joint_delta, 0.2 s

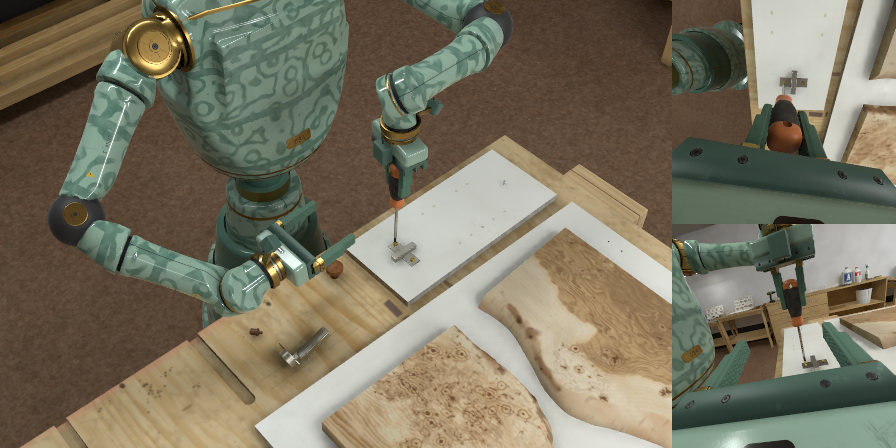R joints 44 57 -72 96 -24 65 -138, 394 -127 1062, 0 99 10, 100 0 1, 96. L joints 86 15 -81 99 -139 121 120, 418 17 1088, 1 0 -100, 98 -18 1, 31. Torso joints 418. Base. Camera 1263 -820 2274, -52 43 -74, 64 76 -1

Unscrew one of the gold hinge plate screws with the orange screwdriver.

L531504465498554450280491 B500500500
